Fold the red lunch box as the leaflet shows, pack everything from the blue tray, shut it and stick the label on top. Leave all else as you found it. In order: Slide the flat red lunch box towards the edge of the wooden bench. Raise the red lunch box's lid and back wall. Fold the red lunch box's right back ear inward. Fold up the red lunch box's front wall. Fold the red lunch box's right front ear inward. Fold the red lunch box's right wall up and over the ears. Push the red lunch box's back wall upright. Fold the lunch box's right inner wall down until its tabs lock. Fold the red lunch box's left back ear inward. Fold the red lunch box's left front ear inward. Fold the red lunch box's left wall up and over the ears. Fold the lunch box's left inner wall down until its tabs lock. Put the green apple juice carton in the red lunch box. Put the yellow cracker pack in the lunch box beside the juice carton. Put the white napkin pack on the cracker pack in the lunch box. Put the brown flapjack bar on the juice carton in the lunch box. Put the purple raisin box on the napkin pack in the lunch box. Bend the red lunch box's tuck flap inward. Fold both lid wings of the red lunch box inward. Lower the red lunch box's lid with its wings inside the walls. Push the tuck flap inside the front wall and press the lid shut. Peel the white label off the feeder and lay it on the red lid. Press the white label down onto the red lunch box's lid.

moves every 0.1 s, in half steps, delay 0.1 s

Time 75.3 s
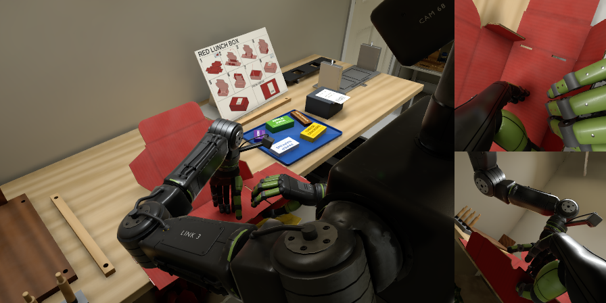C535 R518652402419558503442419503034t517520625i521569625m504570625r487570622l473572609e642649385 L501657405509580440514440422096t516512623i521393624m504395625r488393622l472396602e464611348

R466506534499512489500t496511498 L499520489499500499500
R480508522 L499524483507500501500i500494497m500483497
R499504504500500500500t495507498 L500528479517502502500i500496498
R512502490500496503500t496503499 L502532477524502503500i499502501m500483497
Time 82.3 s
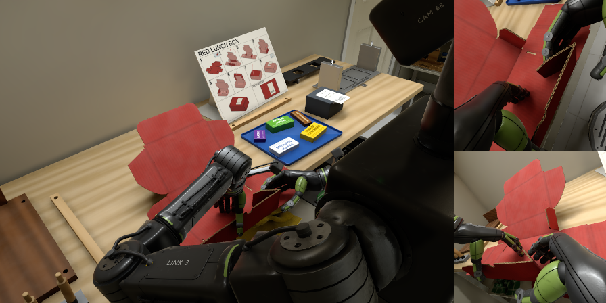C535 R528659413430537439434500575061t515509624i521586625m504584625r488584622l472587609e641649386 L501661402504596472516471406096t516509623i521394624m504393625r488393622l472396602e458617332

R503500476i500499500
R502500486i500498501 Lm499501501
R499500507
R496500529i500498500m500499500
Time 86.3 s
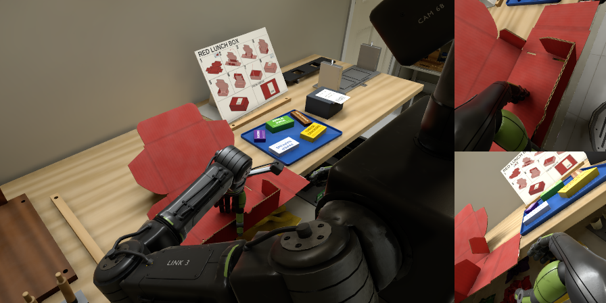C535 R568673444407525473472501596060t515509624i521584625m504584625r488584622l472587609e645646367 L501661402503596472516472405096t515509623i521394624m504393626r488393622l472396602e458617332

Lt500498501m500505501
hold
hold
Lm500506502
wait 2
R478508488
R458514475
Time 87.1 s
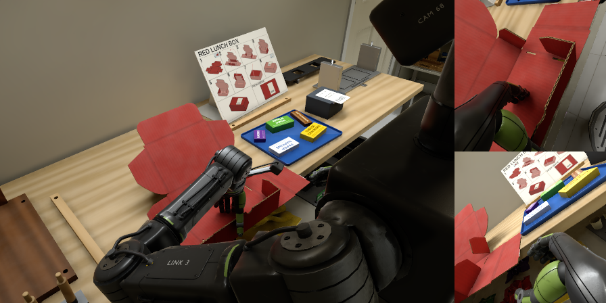C535 R568673444407525473472501596060t515509624i521584625m504584625r488584622l472587609e645646367 L501661402503596472516471406096t515510623i521394624m504393625r488393622l472396602e458617332

R458498472 Lt500498500
R469476477503498500500
R483464489507492501500
R490458502516486504500 Lm499507503
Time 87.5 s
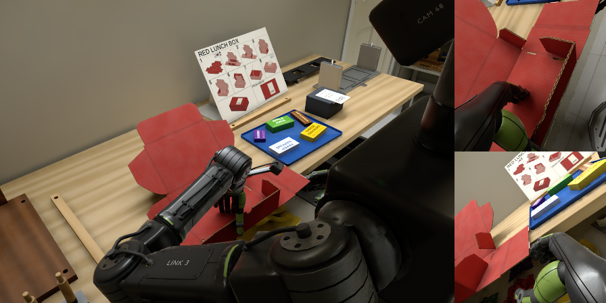C535 R560671439408526472471499596060t515509624i521584625m504584625r488584622l472587609e644647364 L501661402503596472516472406096t516508623i521394624m504393625r488393622l472396602e458617332

R489458509522480506500
R488462510526478507500i500501500
R485468511529478507500
R484472512529478507500i501501500
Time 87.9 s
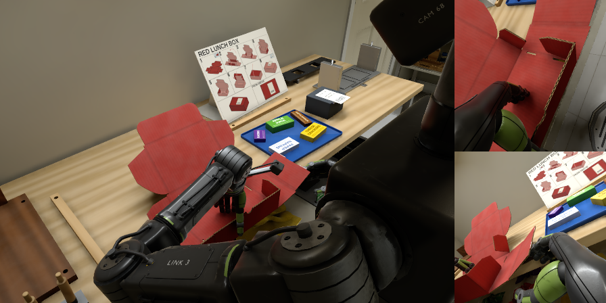C535 R558664440411526464459485590060t515509624i521584625m504584625r488584622l472587609e643648369 L501661402503596472516472406096t516509623i521394624m504393625r488393622l472396602e458617332

R484476512530480509500
R482478511531480507500
R479478511530480506500
R479478511529480507500
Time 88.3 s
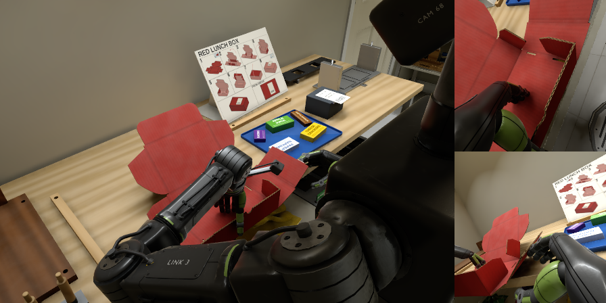C535 R555658442416531456446460574060t515509624i521583625m504584625r488584622l472587609e638651381 L501661402503596472516472405096t516509623i521394624m504394625r488393622l472396602e458617332

R479478511529480507500i500502500
R476478508529478507500
R472478507529478507500 Lt499499500
R469480507529478507500 Lm500506502
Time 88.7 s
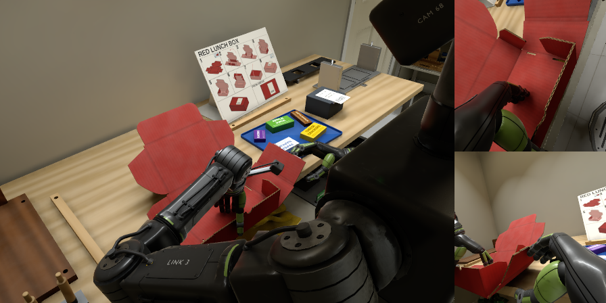C535 R551655444421536451439445557060t515509624i521584625m504584625r488584622l472587609e634652389 L501661402503596472516472405096t516509623i521394624m504394625r488393622l472396602e458617332

R468478509529478507500
R466478507529480507500i501503500
R468478506530480509500
R466478504529478510500
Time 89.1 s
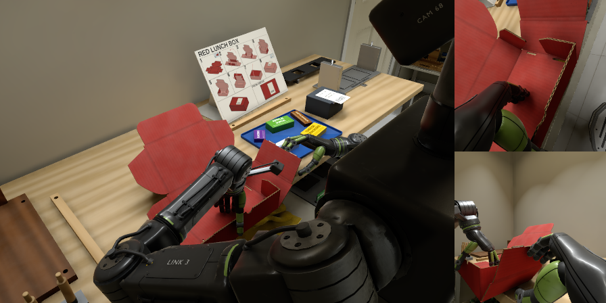C535 R545651446427542447436431533060t515509624i521584625m504584625r488584622l472587609e628652401 L501661402503596472516472405096t516509623i521394624m504394625r488393622l472396602e458617332

R455478502525478512500
R443480500522478515500i500502500
R436480496523478516500
R436480493525480514500i499501500
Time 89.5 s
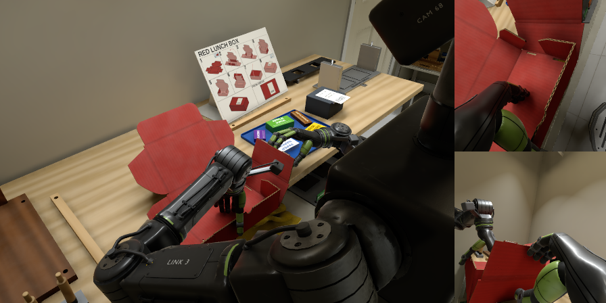C535 R534646447432546443441420505060t515509624i522585625m504584625r488584622l472587609e614650414 L501661402503596472516472405096t516509623i521394624m504394625r488393622l472396602e458617332

R436484490527482511500
R436488487527484509500
R434492486530486503500 Lm500505501
R436498487531488496500
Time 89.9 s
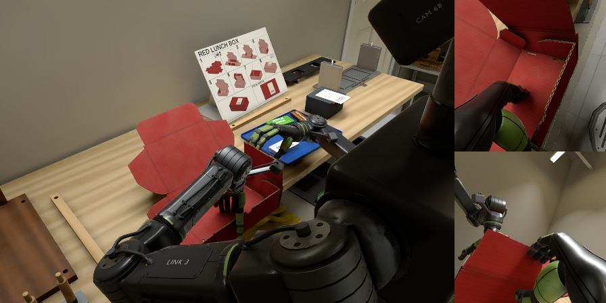C535 R522644445436551443448416484060t515509624i521585625m504584625r488584622l472587609e604648419 L501661402503596472516472405096t516509623i521394624m504394625r488393622l472396602e458617332

R450508484529490489500
R464520480529492483500i500500501
R475532480529494477500
R481534485526496478500i500499500
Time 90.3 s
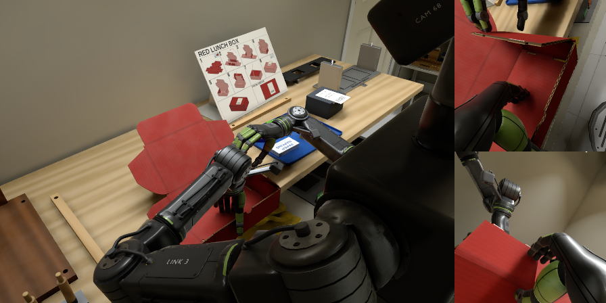C535 R511646442445567451445426461061t515509624i521586625m504585625r488584622l472587609e597644425 L501661402504596472516471406096t516509622i521394624m504394624r488393622l472396602e458617332

R491524492516498485500 Lm499505503
Ri500499499m500497500
Rm500496500
Ri500499500m500495500
